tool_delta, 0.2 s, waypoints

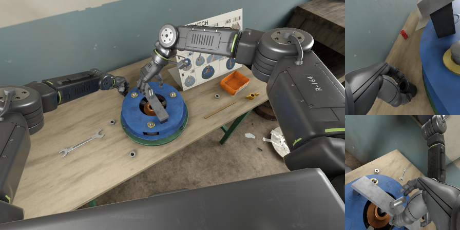R -79 445 393, 0 100 0, -88 0 -47, 56, tips 12 4 105, 20 74 106, 5 73 105, -9 33 56, -18 33 50. L -250 601 517, 0 100 0, -23 0 -97, 25, tips 12 -20 104, 20 -58 105, 5 -56 105, -9 -35 47, -18 -35 43. Base. Camera 1451, 0 85 52, 100 0 0

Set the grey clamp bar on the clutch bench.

R497511534499500496499t500501500i500500500m500500500r500500500l500500500 L501500500500500500486t501485496i499509498m500507497r500501501l501501500 B500500500
